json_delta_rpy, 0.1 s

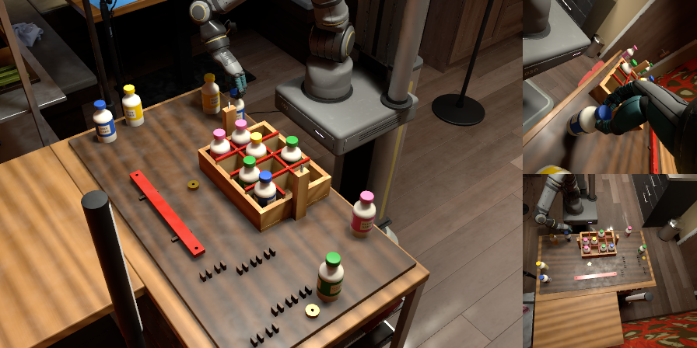R 335 -62 131, 0 0 -100, -1 100 0, 27, tips 12 19 105, 20 59 105, 5 58 105. Base. Camera 992 979 977, -43 -59 -68, -81 58 0

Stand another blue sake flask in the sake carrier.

{"arm": {"position": {"x": -0.1, "y": 0.4, "z": -0.1}, "grip": 0.11, "thumb": {"thumb_x": 0.0, "thumb_y": 1.4, "thumb_z": 0.0}, "index": {"index_x": 0.0, "index_y": -1.5, "index_z": 0.0}, "middle": {"middle_x": 0.0, "middle_y": -1.6, "middle_z": 0.1}}}
